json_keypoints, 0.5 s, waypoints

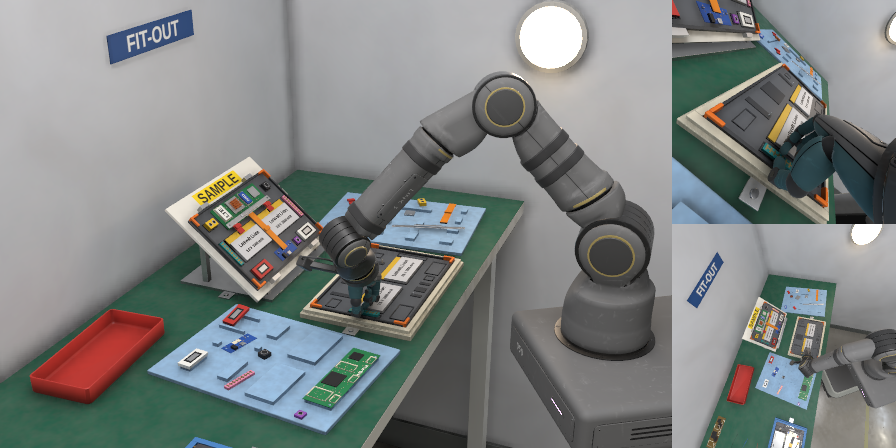R 402 -203 17, 6 -4 -100, -61 -79 0, 1, tips 15 29 90, 16 47 92, 6 38 53. Base. Camera 618 1064 764, -12 -90 -41, -99 15 -3
{"arm": {"points": [395.0, -198.1, 137.2, 408.3, -194.5, 17.5, 395.3, -211.3, 17.4], "thumb": [14.9, 28.7, 90.4], "index": [15.7, 47.2, 91.6], "middle": [5.6, 37.8, 52.9]}, "base": [0.0, 0.0, 0.000]}

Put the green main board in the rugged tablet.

{"arm": {"points": [395.9, -198.7, 149.1, 410.1, -193.9, 29.4, 395.3, -213.1, 29.3], "thumb": [14.9, 26.7, 90.4], "index": [15.5, 50.9, 91.6], "middle": [5.6, 36.8, 58.9]}, "base": [0.0, 0.1, 0.000]}
